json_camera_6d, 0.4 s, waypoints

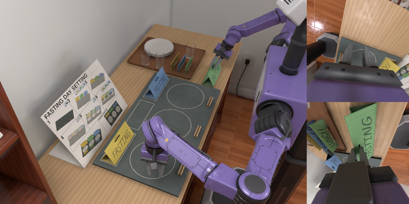R 347 -213 1687, -42 71 56, 86 51 -1, 14. L 7 256 1078, 1 79 61, -97 -14 20, 32. Base. Camera 1094, 0 -72 -69
{"right": {"position": [0.347, -0.213, 1.687], "rotation": [0.294, -0.479, 0.827, 0.861, 0.509, -0.011], "gripper": 0.014}, "left": {"position": [0.007, 0.256, 1.078], "rotation": [-0.242, 0.592, -0.769, -0.970, -0.143, 0.195], "gripper": 0.032}, "base": [0.000, 0.000, 0.000]}

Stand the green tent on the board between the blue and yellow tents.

{"right": {"position": [0.307, -0.293, 1.567], "rotation": [0.294, -0.480, 0.827, 0.861, 0.509, -0.011], "gripper": 0.011}, "left": {"position": [0.007, 0.256, 1.077], "rotation": [-0.242, 0.592, -0.768, -0.970, -0.143, 0.195], "gripper": 0.032}, "base": [0.000, 0.000, 0.000]}
